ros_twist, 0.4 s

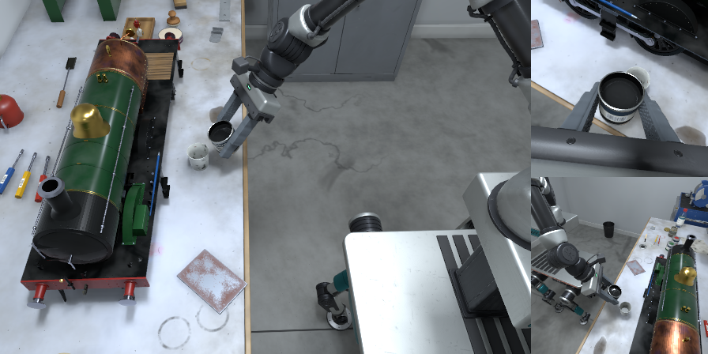R 577 -270 93, 55 23 -81, 38 -93 0, 57. Camera 519 381 811, -4 -61 -79, -100 4 2

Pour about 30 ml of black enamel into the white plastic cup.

twist: {linear: {x: -0.008, y: -0.042, z: -0.004}, angular: {x: -0.04, y: 0.12, z: -0.03}}
gripper: {position: 0.051}
